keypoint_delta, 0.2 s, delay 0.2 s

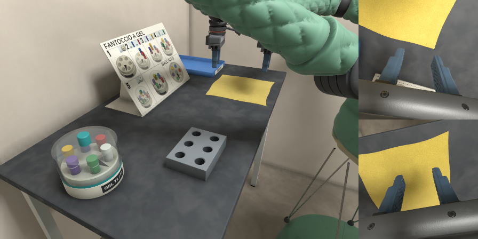R 343 340 930, -1 100 0, -43 0 -90, 44. L 150 342 998, 0 100 -1, -34 0 -94, 44. Base. Camera 474, -1 53 85, 100 3 0

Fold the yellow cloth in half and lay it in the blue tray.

R499500499501500501501500501 L499500499501500501501500501 B505516445
